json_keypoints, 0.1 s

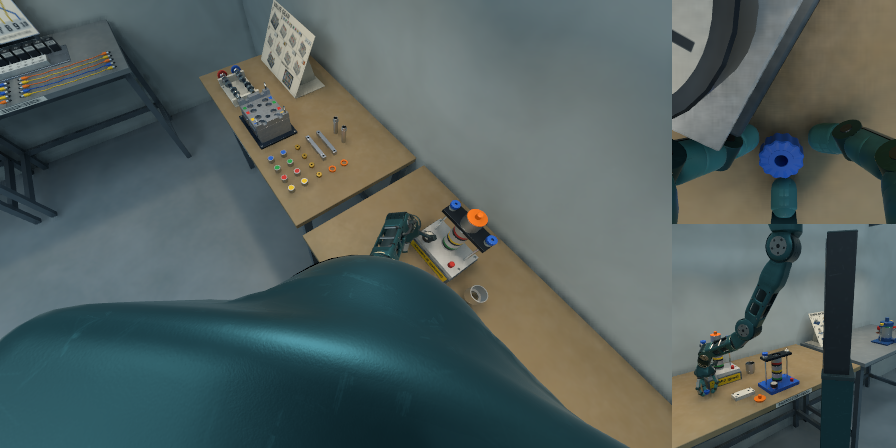R 523 -107 17, 0 0 -100, -77 63 0, 39, tips 0 -28 152, 24 14 152, -24 14 152. Base. Camera 90 18 919, 43 13 -89, 29 -96 0
{"arm": {"points": [522.9, -107.5, 137.2, 545.9, -126.1, 17.2, 500.3, -88.8, 17.1], "thumb": [0.0, -28.1, 152.3], "index": [23.8, 13.8, 152.4], "middle": [-23.9, 13.8, 152.2]}, "base": [0.0, 0.0, 0.000]}

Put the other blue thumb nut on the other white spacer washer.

{"arm": {"points": [522.8, -107.4, 137.1, 547.2, -127.1, 17.2, 499.2, -87.8, 17.0], "thumb": [0.0, -28.9, 152.5], "index": [25.2, 14.1, 152.8], "middle": [-25.3, 14.2, 152.5]}, "base": [0.0, 0.0, 0.001]}
